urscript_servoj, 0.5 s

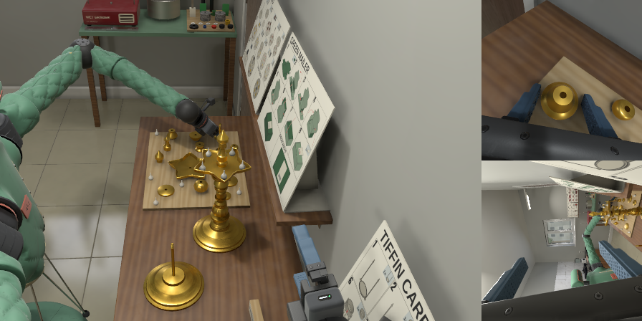R joints 128 79 -98 62 0 98 -160, 625 -750 533, 15 99 7, 17 4 -99, 110. L joints 104 57 -111 112 47 -64 -99, 865 337 28, 70 14 -70, 21 -98 0, 63. Torso joints 465. Camera 337 -1176 1087, 31 74 -59, 94 -34 5
servoj([2.2269, 1.3857, -1.7128, 1.0845, 0.0079, 1.7115, -2.7941]) # right
rq_move(0) # right
servoj([1.8115, 0.9951, -1.9423, 1.9475, 0.8288, -1.1097, -1.7301]) # left
rq_move(109) # left
set_torso([0.465])

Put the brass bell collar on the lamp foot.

servoj([2.2254, 1.3847, -1.7134, 1.0818, 0.0088, 1.7128, -2.7954]) # right
servoj([1.8111, 1.0312, -1.9450, 1.9459, 0.8622, -0.9835, -1.8854]) # left
